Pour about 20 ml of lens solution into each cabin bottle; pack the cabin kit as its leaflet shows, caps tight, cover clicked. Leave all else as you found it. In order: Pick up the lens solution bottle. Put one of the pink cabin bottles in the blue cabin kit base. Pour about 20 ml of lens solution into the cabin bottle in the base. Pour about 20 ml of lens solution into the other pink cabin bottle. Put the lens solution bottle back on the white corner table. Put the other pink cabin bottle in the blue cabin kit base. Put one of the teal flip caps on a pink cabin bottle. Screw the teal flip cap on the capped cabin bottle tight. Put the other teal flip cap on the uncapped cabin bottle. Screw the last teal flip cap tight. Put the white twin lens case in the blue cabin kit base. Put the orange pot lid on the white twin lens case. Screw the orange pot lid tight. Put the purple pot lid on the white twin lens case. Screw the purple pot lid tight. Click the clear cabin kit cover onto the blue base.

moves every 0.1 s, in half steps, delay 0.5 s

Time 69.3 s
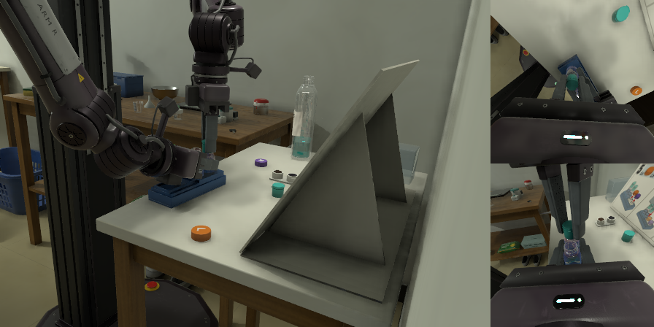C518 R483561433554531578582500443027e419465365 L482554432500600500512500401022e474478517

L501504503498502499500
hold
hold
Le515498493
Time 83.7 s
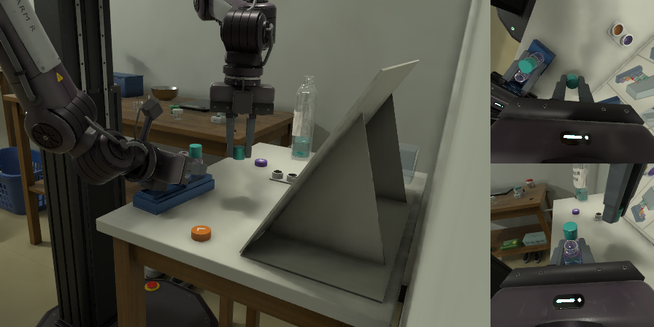C518 R477561426554531578582500443026e415463362 L494552419500600500597500523022e475479504

L491496501500484500500
L495498502500492500500
hold
hold
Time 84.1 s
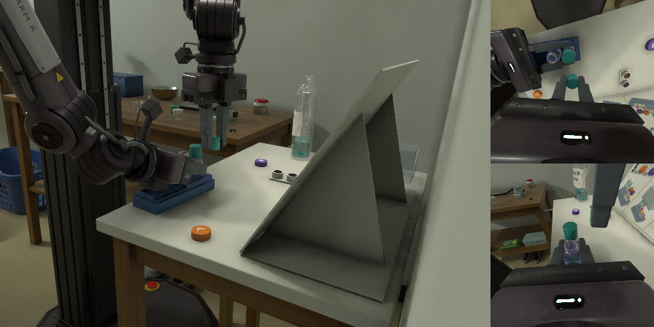C518 R477561426554531578582500443026e416463362 L484548418500600500570500571022e470479506

L499498502
hold
hold
hold
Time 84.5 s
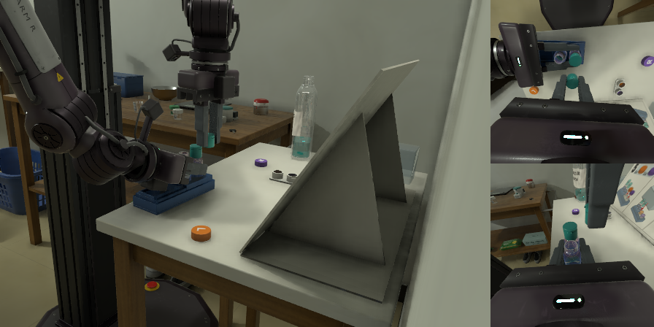C518 R477561426554531578582500443026e416463362 L483547418500600500561500579022e469479507

hold
R499500502500500500512
hold
hold
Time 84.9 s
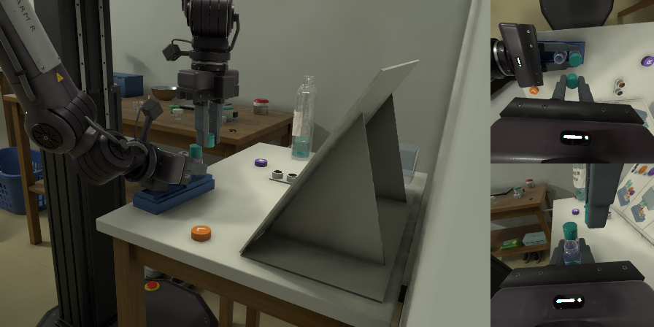C518 R477561426554531578582500443026e416463362 L483547418500600500561500579022e469479507

hold
hold
hold
hold
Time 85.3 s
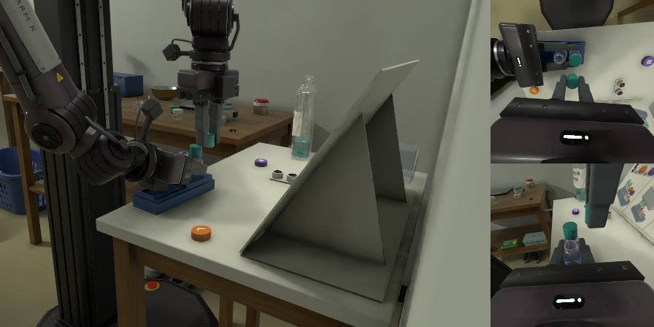C518 R477561426554531578582500443031e416463362 L483547418500600500561500579022e469479507

hold
R489498488
R480498472
R477498469
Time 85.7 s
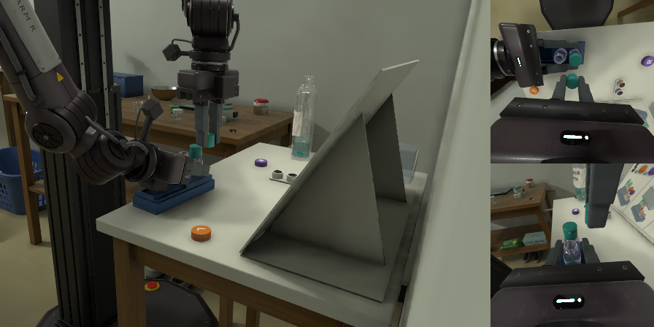C518 R477561426554531578582500443038e416463362 L483547418500600500561500579022e469479507

R479500474
R488500485
hold
hold
